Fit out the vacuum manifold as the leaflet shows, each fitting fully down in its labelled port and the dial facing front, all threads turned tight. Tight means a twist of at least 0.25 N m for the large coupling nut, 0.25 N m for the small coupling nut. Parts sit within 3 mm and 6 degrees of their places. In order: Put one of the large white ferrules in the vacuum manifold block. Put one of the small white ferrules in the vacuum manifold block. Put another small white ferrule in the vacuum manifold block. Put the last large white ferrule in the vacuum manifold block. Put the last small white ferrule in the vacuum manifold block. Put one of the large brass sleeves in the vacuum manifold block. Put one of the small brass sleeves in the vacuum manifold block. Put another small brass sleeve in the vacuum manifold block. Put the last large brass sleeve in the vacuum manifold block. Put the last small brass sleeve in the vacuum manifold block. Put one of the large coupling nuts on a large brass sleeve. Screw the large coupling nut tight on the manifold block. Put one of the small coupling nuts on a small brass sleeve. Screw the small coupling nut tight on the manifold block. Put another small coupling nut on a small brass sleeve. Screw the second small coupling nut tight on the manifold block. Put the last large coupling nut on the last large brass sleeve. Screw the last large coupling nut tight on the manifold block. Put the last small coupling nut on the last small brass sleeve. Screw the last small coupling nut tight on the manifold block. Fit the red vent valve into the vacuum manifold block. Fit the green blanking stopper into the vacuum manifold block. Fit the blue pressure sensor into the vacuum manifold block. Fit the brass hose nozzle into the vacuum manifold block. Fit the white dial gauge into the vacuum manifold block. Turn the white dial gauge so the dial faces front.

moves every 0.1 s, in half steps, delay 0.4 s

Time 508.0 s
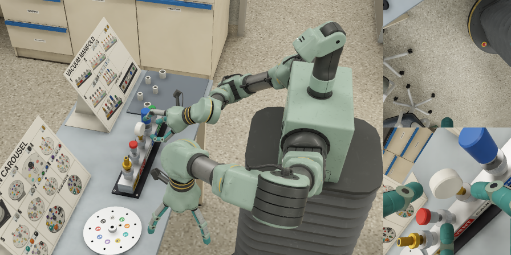C543 R466792571422557528559581498060t500462646i533519647m467519647e538786613 L494758443500600500521500598142t500582647i571459647m429459647e540676395

R483470510478510453500t500501500i499499500m502499500e443364537
R480474512478510453500t500505499i492495498m508496498e454372529
R476478511478512453500t500500501i499499500m501499500e461398509
R472482513478512453500t500505499i493496498m507496498e465420492
R471492510478512453500t500499501i503502501m497501501e465444474
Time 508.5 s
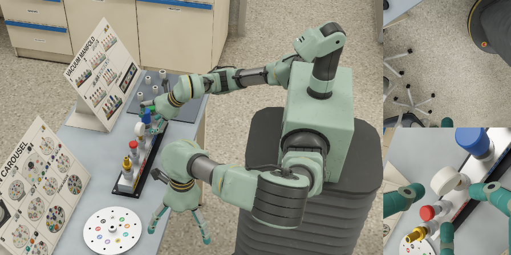C543 R464787571445581520580558483054t500465646i530517647m470517647e527772613 L494758443500600500521500598142t500582647i571459647m429459647e540675395

R471500510480510453500e466458464
R475508509483510458500e467472456
R479514509485508462500e469480454
R485514506489506472500
hold
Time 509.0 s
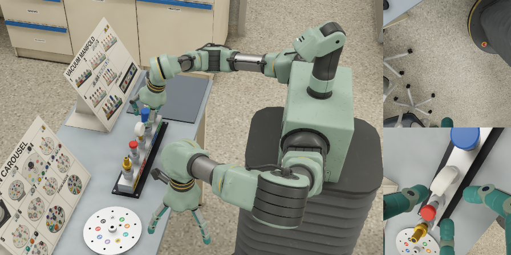C543 R460784573472596511591529471044t500468646i525514645m475515645e519752616 L494758443500600500521500598142t500582647i571459647m429459647e540676395

hold
hold
hold
hold
R502512500
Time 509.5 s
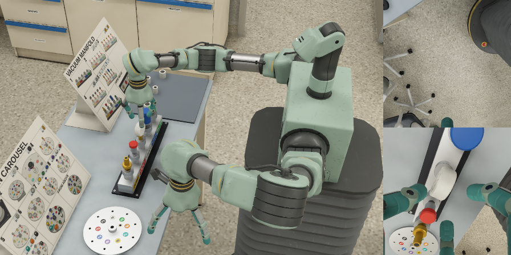C543 R455787574500600500593500464050t500466647i529516647m471516647e514748609 L494758443500600500521500598142t500582647i571459647m429459647e540676395

R502528500
R502538502500500502500
R502540502
R502538502
R504534502
R504530500
